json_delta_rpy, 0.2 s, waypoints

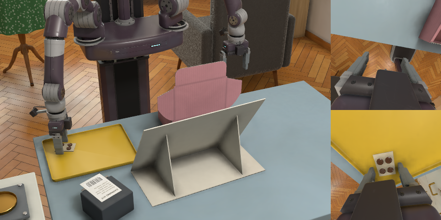R 430 -401 16, 0 -1 -100, 93 -38 1, 67. L 309 364 129, 0 0 -100, 0 -100 0, 94. Base. Camera 1915 -528 1044, -80 29 -52, 35 94 -2

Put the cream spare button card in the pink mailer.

{"right": {"position": {"x": 0.3, "y": 0.7, "z": -3.0}, "rotation": {"roll": -0.1, "pitch": -0.1, "yaw": 0.0}, "grip": 0.70}, "left": {"position": {"x": 0.2, "y": -0.1, "z": -0.1}}}
